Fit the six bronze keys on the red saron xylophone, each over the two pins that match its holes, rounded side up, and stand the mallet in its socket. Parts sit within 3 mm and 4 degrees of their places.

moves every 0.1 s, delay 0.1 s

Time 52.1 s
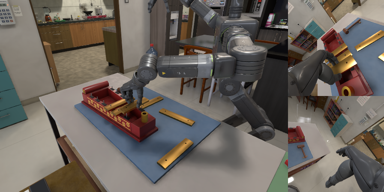C529 R523514543500600500404500527096t515488623i521606624m504606625r487607622l472604602e579497603 L488600410500600500568500427033t514478624i523430625m506429625r490457556l478458551e578543378

hold
hold
L501499502
L501502503
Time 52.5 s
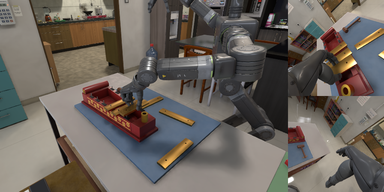C529 R523514544500600500404500527096t515488623i521606624m504606625r487607622l472604602e579497603 L488601410500600500568500427033t514478624i523430625m506429625r490457556l478458551e578543378

L501504503
L501504502
L501505501
L501507501
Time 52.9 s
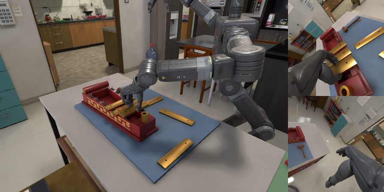C529 R523514543500600500404500527096t515488623i521606624m504606625r487607622l472604602e579497603 L488603410500600500568500427033t514478624i523430625m506429625r490457556l478458551e578543378

L501507501
L501507501
hold
L502500501
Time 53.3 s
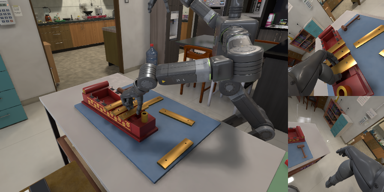C529 R523514543500600500404500527096t515488623i521606624m504606625r487607622l472604602e579497603 L488607410500600500568500427033t514478624i523430625m506429625r490457556l478458551e577543378

L502498501t504464487
hold
hold
L501499501t502481495i499510498m500509497
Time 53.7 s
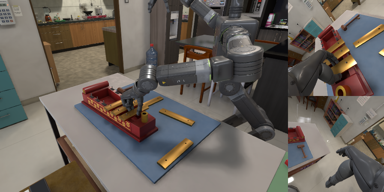C529 R523514543500600500404500527096t515488623i521606624m504606625r487607622l472604602e579497603 L488608410500600500568500427033t514478624i523430625m505430625r490457556l478458551e577543378

Lt499500500i500501500m500501500
Lt500501500i500499500m500499500
Lt500501500i500498500m500498500
Li500498500m500497500
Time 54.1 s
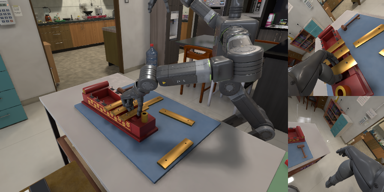C529 R523514544500600500404500527096t515488623i521606624m504606625r487607622l472604602e579497603 L488608410499600500568500427037t514481625i523429626m505429626r490457556l478458551e577543378

Lt500501500i500497500m500496500
Lt500506500i500495500m500492500r500501504l500502503
Lt500505500m501491500
Lt500502500i500498500m501491501r500503504l501502506
Lt501499500m501491501r500501505l500500504
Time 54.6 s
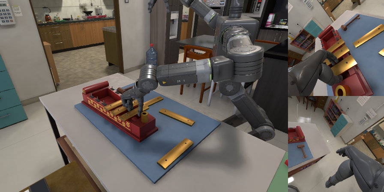C529 R523514543500600500404500527096t515488623i521606624m504606625r487607622l472604602e579497603 L488608410499600500568500427046t514485625i523423626m506426624r490458559l478460553e577543378

L500494502r500501505l500500502
L500484502m501491501r500500504l500500502
L502474508500501500500t500499500
L507466518m500502500
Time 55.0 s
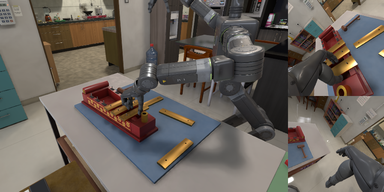C529 R523514543500600500404500527096t515488623i521606624m504606625r487607622l472604602e579497603 L488604411499600500568500427050t515484625i523423626m507417625r490460565l478460558e578543378

L513472532500502500500m499506500r500500501l501500501
L518487542m499506500
L520503548
L520513548500501499500l500501501
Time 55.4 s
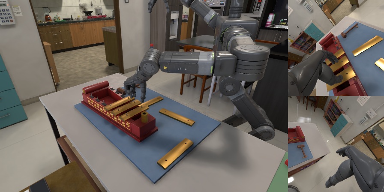C529 R523514544500600500404500527096t515488623i521606624m504606625r487607622l472604602e579497603 L492596421499600500567500425047t515484625i523423626m506421625r490460566l479460559e579542377

L519519547
L518522546500502500500
L518523546
L519524546e484503505
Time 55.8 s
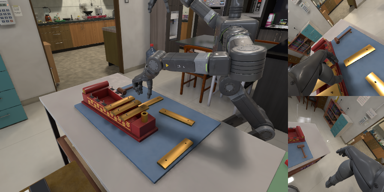C529 R523514544500600500404500527096t515488623i521606624m504606625r487607622l472604602e579497603 L500603440500600499566500425046t515484625i523423626m506422625r490460566l479461560e577543378

L518524544501501500500e480502507
L516523539
L512521530500501500500
L508518517
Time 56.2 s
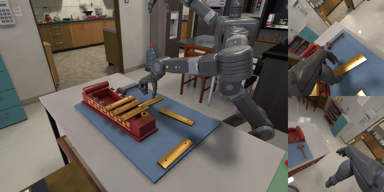C529 R523514544500600500404500527096t515488623i521606624m504606625r487607622l472604602e579497603 L507614458500600500564500423046t515484625i523423626m506422625r490460566l479461560e569545382

L504512508
L502505502
hold
hold
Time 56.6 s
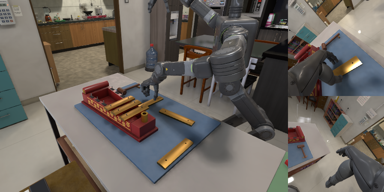C529 R523514543500600500404500527096t515488623i521606624m504606625r487607622l472604602e579497602 L508619461500600500564500423046t515484625i523423626m506422625r490460566l479461560e567545383

hold
L500506501
L500514501
L500518501
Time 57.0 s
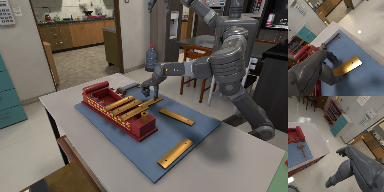C529 R523514544500600500404500527096t515488623i521606624m504606625r487607622l472604602e579497603 L508621461500600500564500423046t515484625i523423626m506422625r490460566l479461560e566546383

L500515501
L501511501
L501508501
L501504500
